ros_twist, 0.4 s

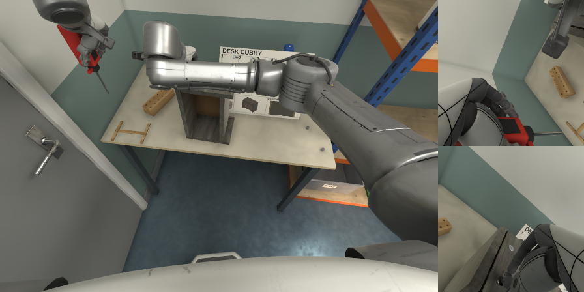R 717 48 1122, 5 -12 -99, 95 -30 9, 0, tips 18 40 123, 19 62 125, 7 47 73, -11 45 65. L 666 296 1250, 8 52 -85, -98 21 4, 36, tips 14 -24 134, 26 -76 136, 6 -76 135, -10 -74 131. Base. Head -5 56. Camera 129 -4 1573, 55 -5 -83, -9 -100 0

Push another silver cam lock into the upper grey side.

right_twist: {linear: {x: -0.001, y: -0.005, z: -0.001}, angular: {x: 0.43, y: -0.18, z: -0.17}}
right_gripper: {position: 0.000}
right_thumb: {thumb_x: 0.000, thumb_y: 0.000, thumb_z: 0.000}
right_index: {index_x: 0.000, index_y: 0.000, index_z: 0.000}
right_middle: {middle_x: 0.000, middle_y: 0.000, middle_z: 0.000}
right_ring: {ring_x: 0.000, ring_y: 0.000, ring_z: 0.000}
left_twist: {linear: {x: 0.000, y: 0.000, z: 0.000}, angular: {x: 0.00, y: 0.00, z: 0.00}}
left_gripper: {position: 0.020}
left_thumb: {thumb_x: 0.000, thumb_y: 0.000, thumb_z: -0.002}
left_index: {index_x: 0.000, index_y: 0.000, index_z: 0.000}
left_middle: {middle_x: 0.000, middle_y: 0.000, middle_z: 0.000}
left_ring: {ring_x: 0.000, ring_y: 0.000, ring_z: 0.000}
cmd_vel: {linear: {x: 0.000, y: 0.000}, angular: {z: 0.000}}
head: {pan: 0.00, tilt: 0.00}
